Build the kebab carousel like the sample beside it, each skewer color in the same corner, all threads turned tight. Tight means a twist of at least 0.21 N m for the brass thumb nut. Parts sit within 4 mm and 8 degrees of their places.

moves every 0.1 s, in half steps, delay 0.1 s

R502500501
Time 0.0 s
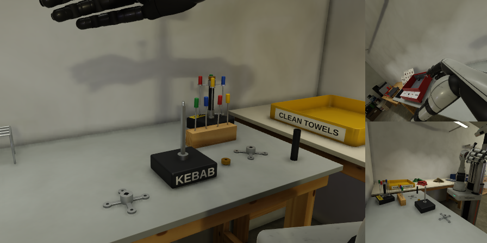C518 R466488351424535446440491579136t521485675i530648677m506649678r482650673l460647646e628462315

Ri499500500m500498500
Ri497500500m500473498r500485502l500497502
Ri494500500m501437479r501441491l502469509
Ri493500499m502423446r502417458l509424494
Rm503446439r503431425l510414454
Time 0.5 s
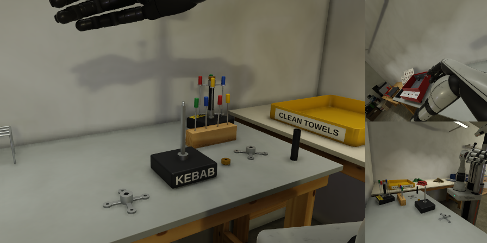C518 R466488351424535446440491579109t521484675i524647677m507583654r483588660l464608655e628463315

Rm502478458r502469435l506447436
Rl501487452
R500498500m500499491r501500492l499502479
Ri500501500m500500493r501500497l501501493
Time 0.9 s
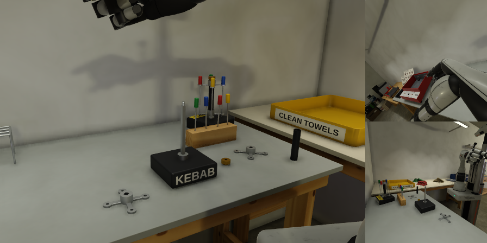C518 R466488351423535446440491579097t521484675i522643678m509562610r485557596l469555589e628462316

R490496509500502500500t500506501i500496500l501500495
R475492521499504498500t500511501i500490500
R467500544500508492500t500513501i500488500
R470520573500514485500t500513500i500489499
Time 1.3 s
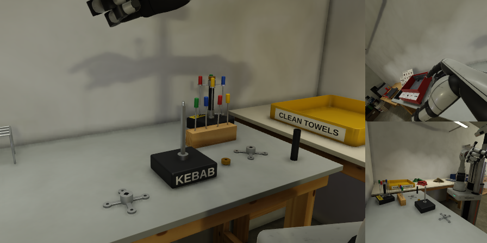C518 R461487356423537448442493581081t522495677i522633678m509562605r486557594l469555584e623459318

R486542591502520483500t499512500i499488500
R502560591500524479500t499512500i499488500
R515564577500526479500t500513500i500487500
R518558559503524481500t500512500i500488500
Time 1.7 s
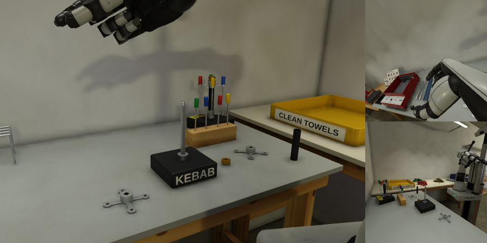C518 R460499375422548460455500589057t521511677i521617678m509562605r486557594l469555584e614455319

R518556551503522481500t500511500i500495500
R517552545502520483500t500502500i500497500
R515548539502518485500t501512499i501485498m500500497r500501497l501501498
R515542533502516485500t500502500i500499500m500500501r500501500l501500500
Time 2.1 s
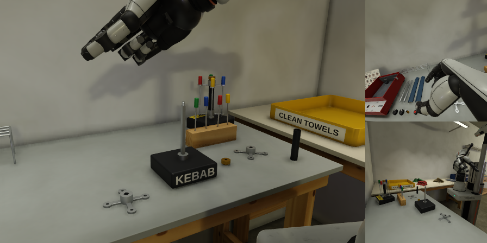C518 R463511385424558472468504595042t521521676i522607678m509562605r486557593l470555584e612454321

R514540529502516485500t500507500i500495500m501500500
R513540532502516485500t500498501i500507501m500500502
R513542532502516485500i500504500
R514542529500516485500
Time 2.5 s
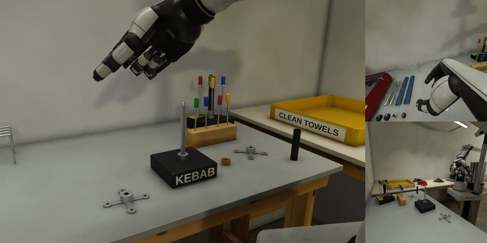C518 R465520392428567480479506598040t521524677i522609678m509562605r486558594l470555584e609452323

R514542527500518485500t500499500
R514542527502518485500
R515556531503520482500
R516572537502524479500
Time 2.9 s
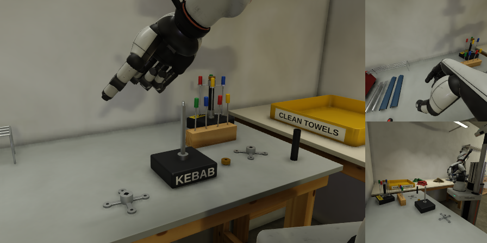C518 R468531399434575490493507600041t521523677i522610678m509562606r486558594l470555584e603450327

R516588541501528475500
R514598542501530473500
R513604538503530472500
R509608533503530474500
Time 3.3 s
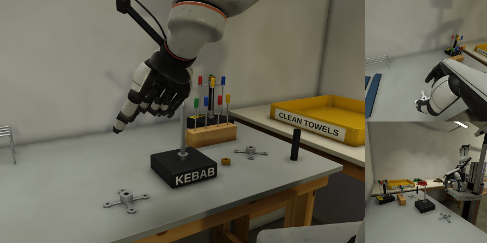C518 R472553408449586503515506599041t521523677i522610678m509562606r486558594l470555584e586447337

R505610526502526479500
R501610520501522481500
R497594513502516485500
R495568505502510491500
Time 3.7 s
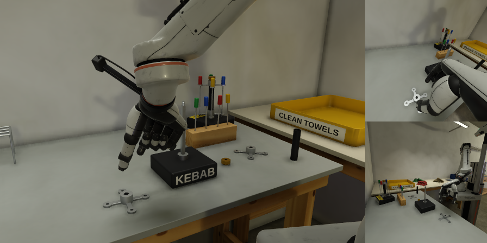C518 R472576414463592511531501595041t521523677i522610678m509562606r486558594l470555584e563450346

R499542502501506496500
R502518499
hold
hold
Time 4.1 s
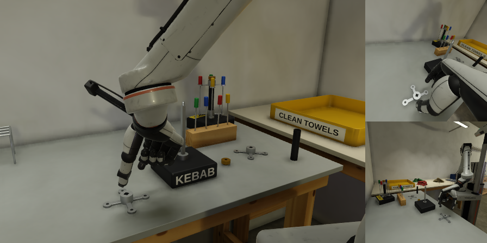C518 R472581414465593512534500594041t521523677i522610678m509562606r486558594l470555584e557452347

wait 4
R502496499
hold
hold
hold
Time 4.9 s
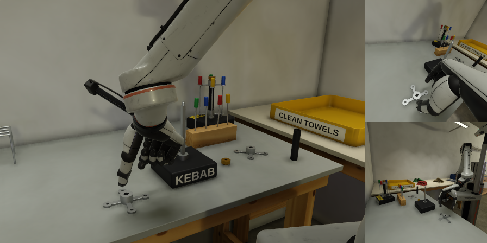C518 R472581414465593512534500594041t521523677i522610678m509562606r486558594l470555584e557452347

R496522501t500507499i500496500
R491542505
R487552506500498500500t500506500i500496500
R487550506t500504500i500496500
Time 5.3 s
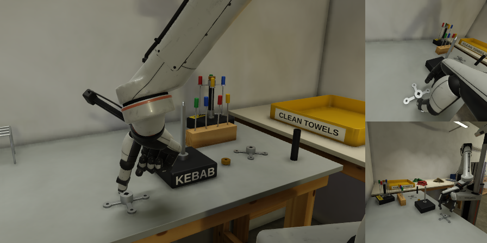C518 R470589415465593512533500594033t522529676i522607678m509562606r486558594l470555584e551454350

R488546503t500503500i500496500
R490534503t500504500i500496500
R494522502i500496500
R498512501t500503500i500496500
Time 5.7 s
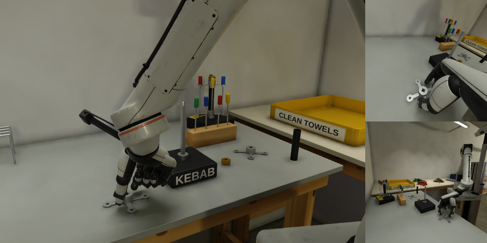C518 R467597415465593512533500594027t521534676i522602678m509562606r486558594l470555584e543458352

R502506499t500503500i499496500
Rt500503500i499496500
Rt500503500i500496500
Rt500504500i500495500
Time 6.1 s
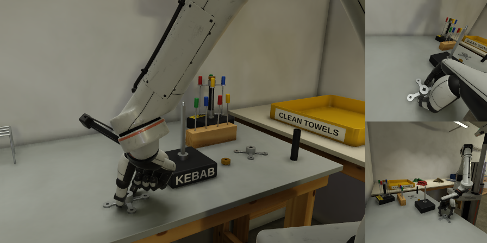C518 R467598415465593512533500594021t522537677i521598678m509562605r486558594l470555584e543459353

Ri500495500
Rt500504500i500495500
Rt500504500i500495500
Ri500495500
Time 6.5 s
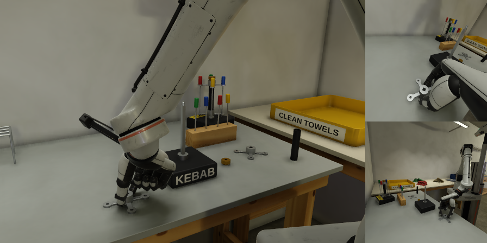C518 R467598415465593512533500594015t522541677i522593678m509562605r486558594l470555584e543459353

R502494499t500499500i500499500
R502478499t500503499i500496499m500500499r500500499
R502456501t500507498i500493498m500500496r499500496l500501497
R507428504500506500500t501510497i501491497m500499495l501500496
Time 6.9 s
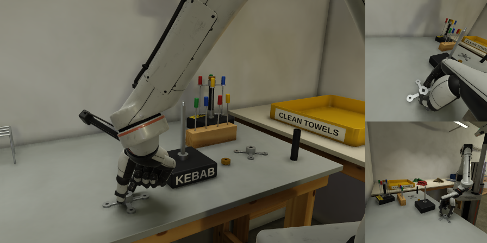C518 R467593415465593512533500594010t522544676i522589678m509562604r486557592l470556584e546457352

R513408509500512500500t501508498i501492498m500500495r500500496l501501496
R523398516499516498500t500505499m500500495r500500496l501501496
R535398528499522498500t499496502i499503502m500501505r500500504l500500504
R543398536500528500500t499496503i499503503l500499505
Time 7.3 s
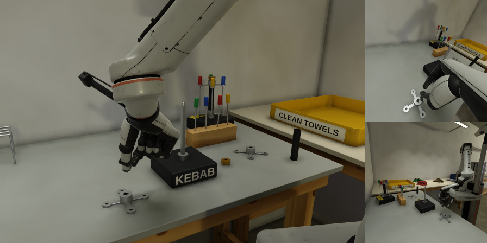C518 R472572419467593516544500590000t522550675i523582676m509561599r486557589l470556580e559451347

R548400539500530500500t499498502i499502502
R551404542500532500500t500503501i500496501
R552410546499534498500t500506500i501494500
R555410549499534498500t500506500i501494500
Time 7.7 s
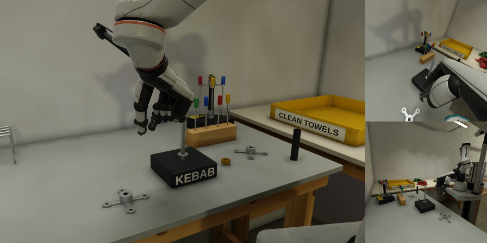C518 R482552429471593523564500577001t522550677i522582679m509562605r486557593l470555584e567449345

R559414550500534500500t500505500i501493500
R565422555502532499500t500505500i501494500
R568430560501530498500t500505500
R568460560499526498500t500503500i500497499
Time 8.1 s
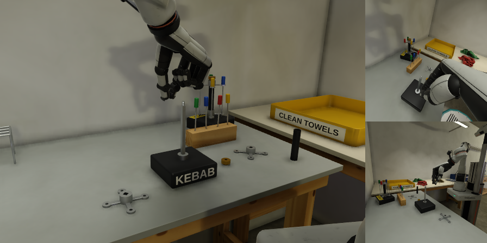C518 R496535441477593529580501560000t522556677i524575679m509562605r486557593l470555584e571449346

R565492555502522499500t500504498i500494498m500500499
R544520538502516499500t500503499i500495499m500500497r500500498l500500498
R521532517501510498500t500504498i501495498m500500496r500500496l500501497
R507524504t500504499m500500495r500500496l501500496
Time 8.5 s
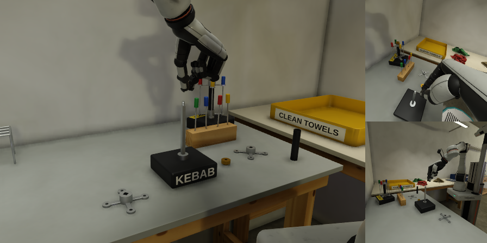C518 R505537449481593531586501551000t521556677i524573678m509562603r486557591l469556583e570449348

Rt500504499i500498499r500501497l501501497
Rt500504499i500501500m500499500r500501499l501500500
R502498499t500504499m500500502r500500501
Ri500502501m500500503r500500503l500499502
Rl500500502
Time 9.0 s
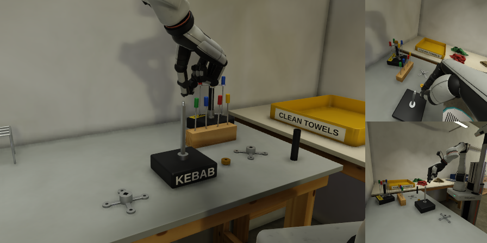C518 R505538449482593531586500550000t521554677i524571678m509562601r486557590l470556581e569449349

Rt500503499m500500502l500500502
Rt500505498i500499499m500500501l501500500
Ri500498499m500500498r500500498l500500499
Rm500500497r500500497l500500497
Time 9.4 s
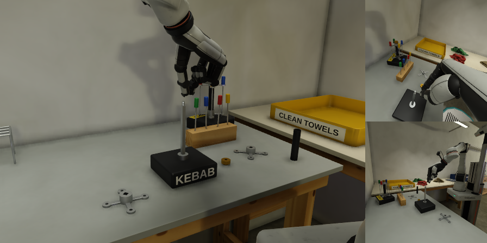C518 R505538449482593531586500550000t521555677i524572678m509562603r486558592l470556583e569449349

Rt500504499i500501500m500500498r500500498l500500498
Rl501500500
Rt500504499i500502500
hold
Rm500500501r500500501
Rt500504498
Ri500503500
hold
Rt500505499i500502500m500500498r499500498l500500499
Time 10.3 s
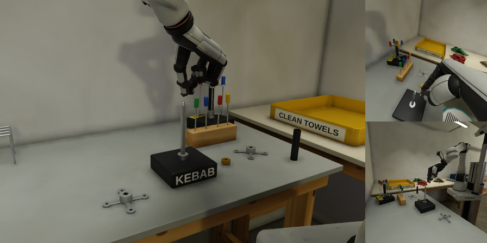C518 R505538449482593531586500550000t521554676i524571678m509562602r486558590l470556581e569449349

R501500496t500504499l500501498
R494510485501496502500t500495500i499512502m500500499r500500499l500500499
R484522473501492502500t500478500i497532504m500500503r500500503l500500502
R477530463500488500500t500471500i497539502m500500505r500500503
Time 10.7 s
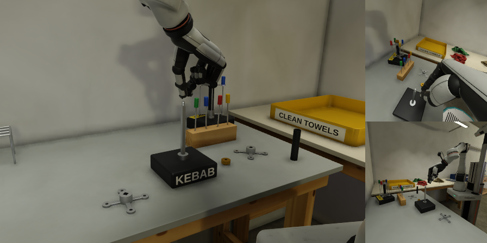C518 R503541446480593531585500553002t521547677i524579680m509562601r486557589l469556581e569449348

R474536457500484500500t500473500i498532500m500500505r500500503l500500502
R473540456500482500500t500486500i499520497r500500503l501500502
R471540456500480500500i500507497
R472538458498478501500i500501498l501499502
